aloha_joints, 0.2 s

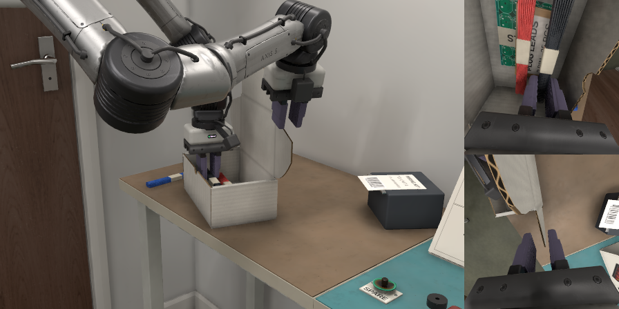R joints 45 26 -56 96 64 -95 -59, 492 -87 221, -11 24 -97, 91 42 0, 22. L joints 34 24 -82 104 38 -87 13, 326 44 62, -1 1 -100, -90 -43 1, 16. Torso joints 492. Base. Camera 497 -1054 480, -10 94 -32, 99 11 0
[0.592, 0.412, -1.425, 1.816, 0.655, -1.523, 0.233, 0.17, 0.789, 0.446, -0.970, 1.675, 1.121, -1.659, -1.037, 0.24, 0.492, 0.000, 0.000, 0.000]

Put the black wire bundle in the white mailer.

[0.580, 0.408, -1.431, 1.786, 0.638, -1.490, 0.222, 0.33, 0.789, 0.446, -0.970, 1.675, 1.121, -1.659, -1.038, 0.24, 0.492, 0.000, 0.000, 0.000]
